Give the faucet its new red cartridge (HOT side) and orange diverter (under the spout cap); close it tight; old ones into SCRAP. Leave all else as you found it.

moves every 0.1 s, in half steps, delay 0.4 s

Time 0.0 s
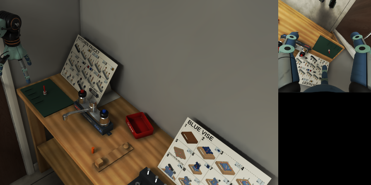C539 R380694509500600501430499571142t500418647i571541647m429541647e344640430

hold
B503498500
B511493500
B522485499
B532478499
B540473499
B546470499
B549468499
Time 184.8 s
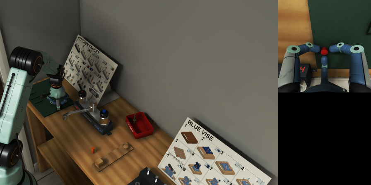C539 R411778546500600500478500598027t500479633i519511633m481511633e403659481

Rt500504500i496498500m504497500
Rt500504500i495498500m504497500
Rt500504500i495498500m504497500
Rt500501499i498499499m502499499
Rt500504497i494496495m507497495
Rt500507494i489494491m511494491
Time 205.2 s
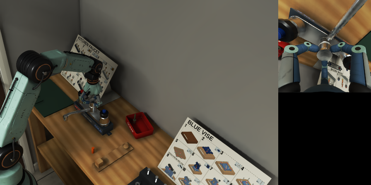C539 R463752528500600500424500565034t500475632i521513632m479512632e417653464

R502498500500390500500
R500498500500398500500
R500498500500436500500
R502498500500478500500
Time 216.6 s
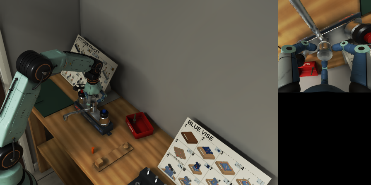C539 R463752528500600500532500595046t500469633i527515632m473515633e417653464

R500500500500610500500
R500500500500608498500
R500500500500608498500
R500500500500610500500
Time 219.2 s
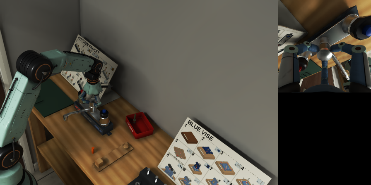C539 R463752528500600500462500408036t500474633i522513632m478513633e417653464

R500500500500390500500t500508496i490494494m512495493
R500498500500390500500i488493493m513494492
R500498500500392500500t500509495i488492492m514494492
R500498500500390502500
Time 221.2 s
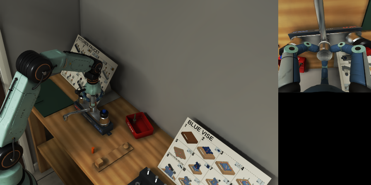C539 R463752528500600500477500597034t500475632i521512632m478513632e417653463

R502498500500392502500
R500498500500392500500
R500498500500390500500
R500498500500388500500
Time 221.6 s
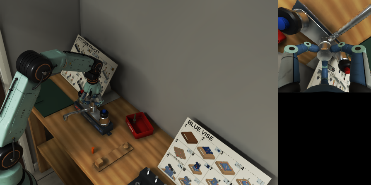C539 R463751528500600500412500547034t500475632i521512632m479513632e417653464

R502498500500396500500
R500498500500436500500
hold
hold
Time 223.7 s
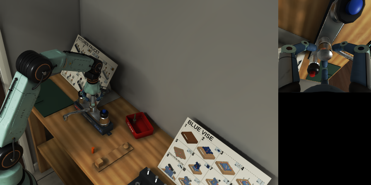C539 R463751528500600500416500445045t500469632i526515633m474516633e416653463

R500500500500610500500
R500500500500610500500
R500500500500610500500
R500500500500608500500
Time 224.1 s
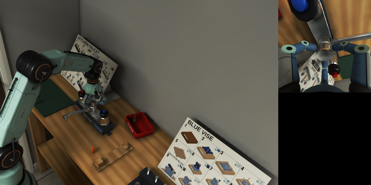C539 R463751528500600500403500524046t500469632i527515633m474516633e417653463

R500500500500612500500
R500500500500612500500
R500500500500610500500
R500500500500610500500
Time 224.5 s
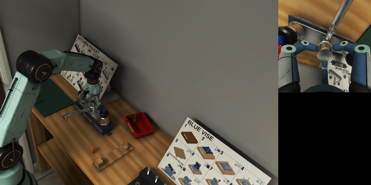C539 R463751528500600500452500587046t500469632i527515633m474516633e417653463

R500500500500610500500
R500500500500610500500
R500500500500610500500
R500500500500610500500
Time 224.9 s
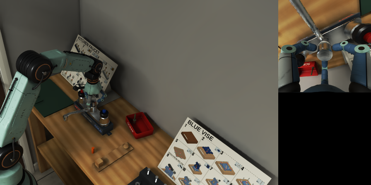C539 R463751528500600500533500595046t500469632i527515633m474516633e417653463

R500500500500610500500
R500500500500610498500
R500500500500610498500
R500498500500610500500
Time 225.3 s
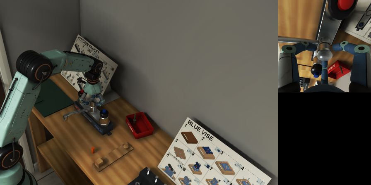C539 R463751528500600500592500540046t500469632i527515633m474516633e417653463

R500498500500608500500
R500500500500608500500
R500502500500608500500
R500500500500610500500
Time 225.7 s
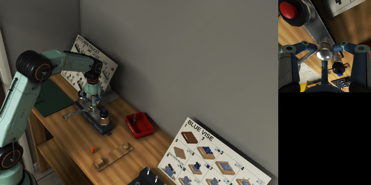C539 R463751528500600500591500458046t500469632i527515633m474516633e416653463

R500500500500610498500
R500500500500602498500
R500500500500562500500
R500500500500522500500
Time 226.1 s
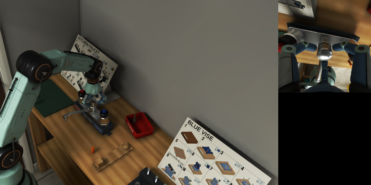C539 R463751528500600500531500405046t500469632i527515633m474516633e417653464

hold
hold
Rt500503500i496498500m504497500
hold
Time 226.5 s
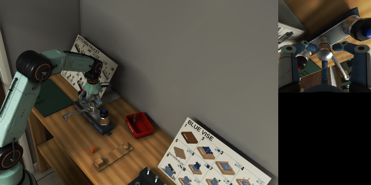C539 R463751528500600500464500407046t500469632i527515633m474516633e417653463

Rt500504500i496498500m504497500
Rt500505500i496498500m504498500
Ri498499500m500500499
Rt500501499i497498498m503498498
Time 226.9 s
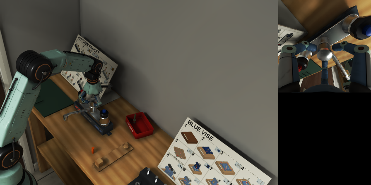C539 R463751528500600500462500408042t500471632i525514633m475514633e417653463

Rt500504497i492495495m509495495
Rt500506496i490494494m511494494
R500498500500494500500
R500498500500456500500i491496495
R500498500500414500500
R500498500500396500500i491495495
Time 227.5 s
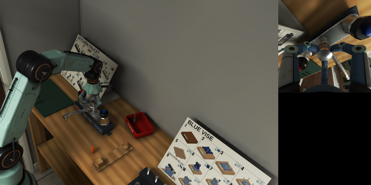C539 R463751528500600500462500407036t500474632i522513632m477513632e417653463

R500498500500394500500t500507497i490493494m512494494
R500496500500392502500t500508496i488493493m513493493
R500496500500390502500i488492493m514493492
R500498500500392500500
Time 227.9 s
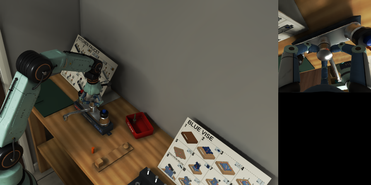C539 R463751528500600500495500400035t500474632i522513632m478512632e416653463

R500496500500392500500
R500496500500392500500
R500496500500392500500
R500496500500394500500
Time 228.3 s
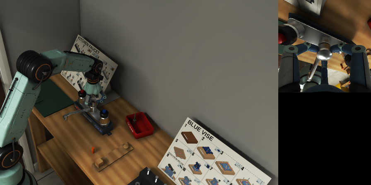C539 R463751528500600500569500427034t500474632i521513632m478512632e417653464

R500496500500392500500
R500496498500392500500
R500496498500392500500
R500496500500394500500
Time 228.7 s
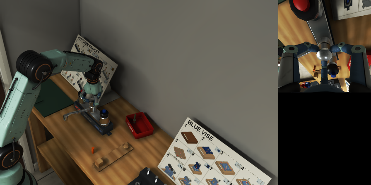C539 R463751528500600500600500500034t500474632i521512632m478512632e416653463

R500494500500394500500
R500494498498392500500
R500494498498390500500
R500494500500392502500
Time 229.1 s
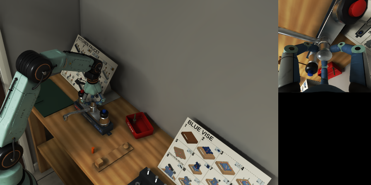C539 R463751528500600500568499573034t500474632i521512632m478512632e416653463

R500494500500392502500
R500494498500390500500
R500494500500392500500
R500494500500392500500
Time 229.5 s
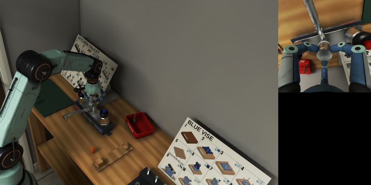C539 R463751528500600500494500600034t500474632i521512632m478512632e416653463

R502494500500394500500
R502494500500392500500
R500494500500392500500
R500496498500392502500
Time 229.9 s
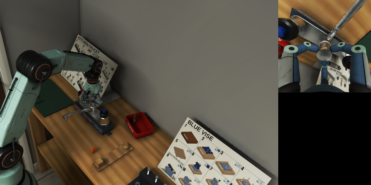C539 R463751528500600500422500563034t500474632i522512632m478512632e416653464

R500500500500400502500
R500500500500438500500
R500500500500478500500
Rt500507496i490494494m511495494
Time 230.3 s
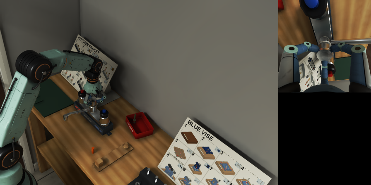C539 R463750528501600500401501487034t500474632i522512632m478512632e416653463

Rt500506497i492495495m509496496
R500498500500502500500
R498494500500508500500
R498486500500516500500
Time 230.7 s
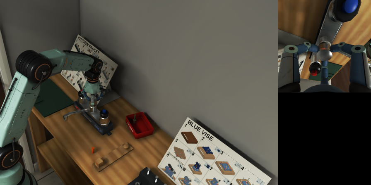C539 R463750528500600500418500442034t500474632i522512632m478512632e416653463

R500476500500526500500
R500468500500534500500
R494466502500538500500i491494495m510495495
R486468503500536500500t500507496i490494494m511495494
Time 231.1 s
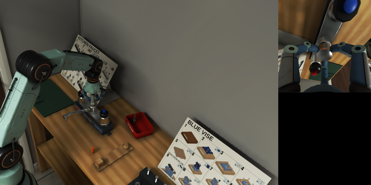C539 R463749528500600500416500446035t500474632i522512632m478512633e416652463

R476470507500536500500t500508496i488493493m513494493
R463474514500536500500t500509495m513493492
R449482521500536500500
R437488522500536500500
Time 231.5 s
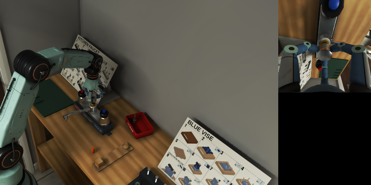C539 R462743528500600500406500466035t500474632i522512632m478512633e415651462

R429496524500536500500
R425502526500538500500
R425510526500538500500
R425518526500536502500
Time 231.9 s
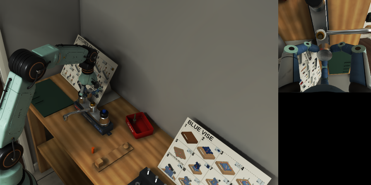C539 R454738531500600500400500492034t500475632i522512632m479512632e411649460

R429524526500536502500
R431530526500536500500
R435538524500536500500
R439544522500536502500
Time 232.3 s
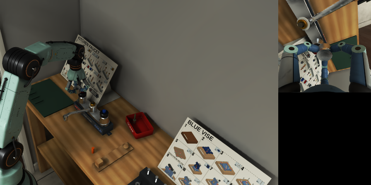C539 R438739537501600500402501521034t500475632i522512632m479512632e406648460

R447550519502536502500
R453556517502538500500
R463558514500538500500
R473558510500536500500
